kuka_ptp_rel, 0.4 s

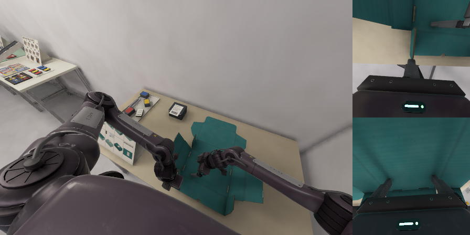R joints 55 25 -95 85 -45 -14 47, 404 31 18, 0 42 -91, -100 0 0, 110. L joints 70 45 -115 128 -55 -34 -17, 239 106 78, 0 -15 -99, 0 -99 15, 0. Torso joints 899. Base. Head 26 49. Camera 123 33 748, 59 29 -75, 43 -90 0

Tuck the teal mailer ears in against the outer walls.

R: PTP_REL {A1 0.05, A2 -0.11, A3 0.04, A4 -0.25, A5 -0.09, A6 0.18, A7 -0.03}
L: PTP_REL {A1 5.54, A2 -0.16, A3 2.60, A4 -1.76, A5 -3.53, A6 7.56, A7 1.16}
